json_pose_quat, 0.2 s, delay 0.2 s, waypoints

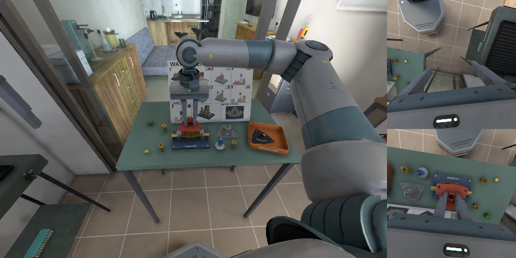R 542 -183 105, 0 0 -100, 34 94 0, 25. L 542 315 236, 0 0 -100, 0 100 0, 128. Camera 132 -31 467, 68 -28 -68, -38 -93 0
{"right": {"position": [0.542, -0.183, 0.105], "rotation": [0.000, -0.170, -0.985, -0.001], "gripper": 0.025}, "left": {"position": [0.542, 0.315, 0.236], "rotation": [0.001, 0.000, -1.000, 0.000], "gripper": 0.128}}

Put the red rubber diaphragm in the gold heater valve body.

{"right": {"position": [0.542, -0.183, 0.099], "rotation": [0.001, -0.169, -0.986, -0.001], "gripper": 0.021}, "left": {"rotation": [0.001, 0.000, -1.000, -0.001]}}
